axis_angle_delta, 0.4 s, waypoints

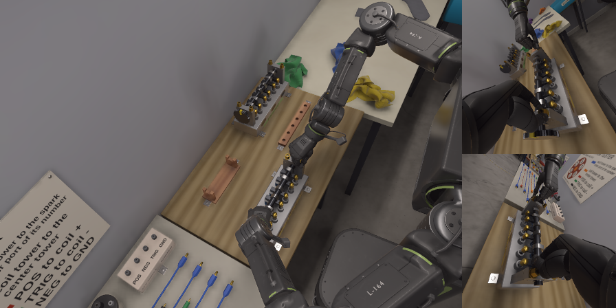R 420 -17 154, -2 -3 -100, 53 84 -3, 0, tips 23 50 96, 15 41 103, 5 37 56, -8 33 51, -18 33 45. L 439 231 154, -1 3 -100, -30 95 3, 0, tips 14 -31 103, 13 -50 105, 6 -37 57, -8 -33 51, -17 -33 47. Base. Camera 275 560 1108, 33 -45 -83, -88 -46 -10

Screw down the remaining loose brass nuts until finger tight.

right position: 0.2 -0.6 0.0; rotation: -0.07 -0.01 -1.00 2.7; gripper: 0.0; thumb: -0.4 1.5 -1.1; index: 0.8 -3.3 -2.7; middle: 0.0 0.1 -0.3; ring: 0.0 0.1 -0.3; little: 0.0 0.1 -0.1
left position: 0.0 -0.2 0.0; rotation: 0.09 -0.07 -0.99 3.0; thumb: 0.4 -3.6 -2.3; index: 0.9 3.8 -2.9; middle: 0.0 0.0 -0.3; ring: 0.0 0.0 -0.2; little: 0.0 -0.1 -0.3
base: 0.0 0.0 0.0
